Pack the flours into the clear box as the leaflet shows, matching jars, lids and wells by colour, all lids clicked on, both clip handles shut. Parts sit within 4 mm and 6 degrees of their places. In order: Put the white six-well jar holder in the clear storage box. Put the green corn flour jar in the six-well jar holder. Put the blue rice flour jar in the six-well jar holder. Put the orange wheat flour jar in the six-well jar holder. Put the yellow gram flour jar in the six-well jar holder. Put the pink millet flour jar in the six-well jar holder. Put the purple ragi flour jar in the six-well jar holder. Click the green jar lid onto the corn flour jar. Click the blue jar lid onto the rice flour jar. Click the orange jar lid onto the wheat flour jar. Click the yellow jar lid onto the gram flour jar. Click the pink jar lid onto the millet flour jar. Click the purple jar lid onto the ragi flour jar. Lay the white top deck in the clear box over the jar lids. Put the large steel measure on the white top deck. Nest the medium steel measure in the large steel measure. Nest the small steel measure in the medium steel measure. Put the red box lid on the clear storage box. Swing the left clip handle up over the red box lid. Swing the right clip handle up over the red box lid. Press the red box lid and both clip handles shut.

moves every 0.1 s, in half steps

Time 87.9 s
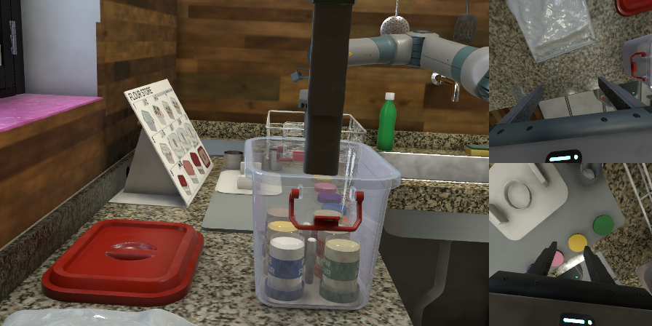C513 R551574614500600499572501569063e629500650 L517521362500600500514500599128e591483331

R531544620
R529540608
R522532588
R516522558
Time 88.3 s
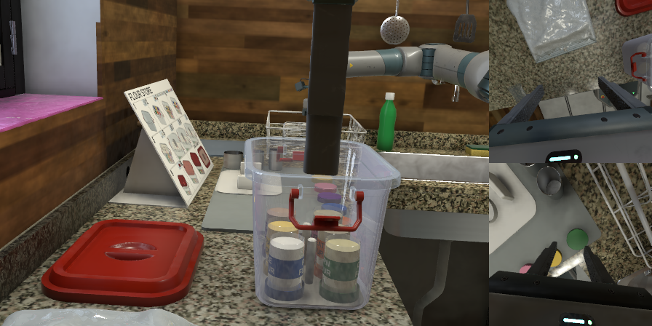C513 R556581634500600499573500568063e639508652 L517521363500600500514500599128e591483331

R509510531
hold
hold
hold
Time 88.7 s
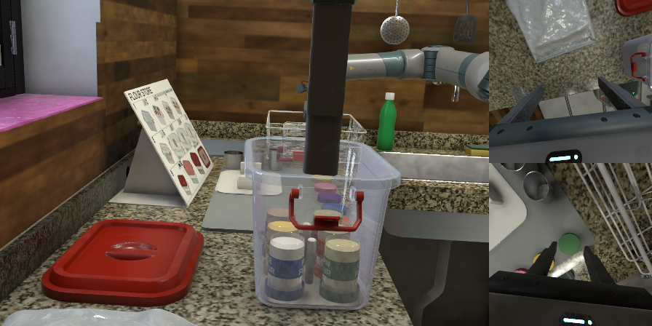C513 R557583638500600500573500568063e641509652 L517521362500600500514500599128e591483331

hold
hold
R501498497
R501498496
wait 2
